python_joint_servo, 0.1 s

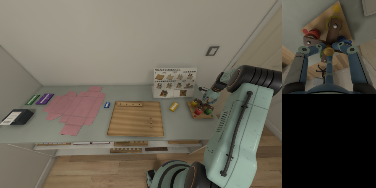R joints 41 50 73 4 53 24, 460 -409 127, 0 0 -100, 39 -92 0, 23, tips 0 -19 146, 17 8 146, -17 12 146. Torso joints 315. Base. Head -8 48. Camera 48 200 766, 67 -9 -74, -13 -99 0
arm.servo_j([0.721, 0.873, 1.282, 0.072, 0.929, 0.411])
arm.gripper.move(0.023)
arm.move_thumb(0.000, -0.019, 0.146)
arm.move_index(0.017, 0.008, 0.146)
arm.move_middle(-0.017, 0.012, 0.146)
torso.move(0.315)
base.move(0.000, 0.000, 0.000)
head.move(-0.132, 0.832)

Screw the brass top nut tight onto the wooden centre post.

arm.servo_j([0.723, 0.870, 1.286, 0.073, 0.927, 0.871])
arm.gripper.move(0.008)
arm.move_thumb(0.000, -0.005, 0.140)
arm.move_index(-0.004, 0.002, 0.136)
arm.move_middle(-0.001, -0.002, 0.136)
